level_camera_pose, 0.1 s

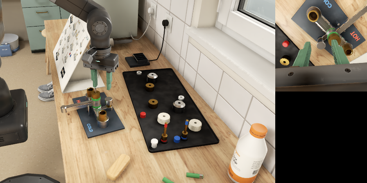R -107 514 793, 0 100 0, -96 0 27, 41. Base. Camera 670, 2 56 83, 100 -4 0
R473629448500600500404500527041 B500500500

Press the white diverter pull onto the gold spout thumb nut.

R482631441500600500400500499034
